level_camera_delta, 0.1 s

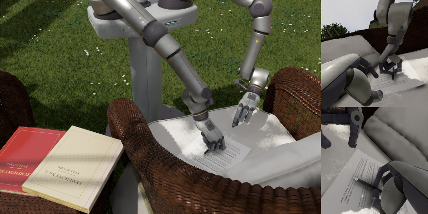R 210 926 876, 1 100 0, 61 0 -79, 0, tips 17 40 113, 24 60 114, 5 32 82, -11 28 72. L 318 855 954, -35 85 -40, 29 50 82, 14, tips 16 -26 137, 25 -76 138, 5 -36 99, -11 -30 88. Camera 1307, -1 62 78, 100 1 0

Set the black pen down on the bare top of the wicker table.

R500490500500500500500t500503498i500496498m500500500r500499501 L500500500500500500501t500500500i500500500m500500500r500500500
